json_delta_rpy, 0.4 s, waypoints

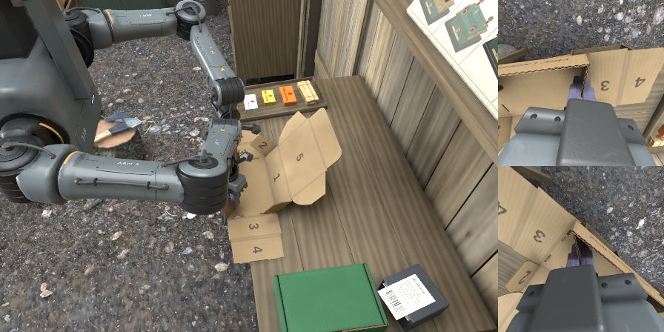R 423 -72 39, 5 -8 -100, -78 62 -9, 6. L 439 114 43, 2 3 -100, 29 96 4, 6. Base. Camera 434 -738 989, 4 65 -76, 99 -12 -5

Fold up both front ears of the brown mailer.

{"right": {"position": {"x": 11.0, "y": -19.1, "z": 3.3}, "rotation": {"roll": 4.8, "pitch": -1.4, "yaw": -26.7}, "grip": 0.00}, "left": {"position": {"x": -0.4, "y": 11.6, "z": 0.6}, "rotation": {"roll": -1.8, "pitch": -2.3, "yaw": 12.3}, "grip": 0.00}}
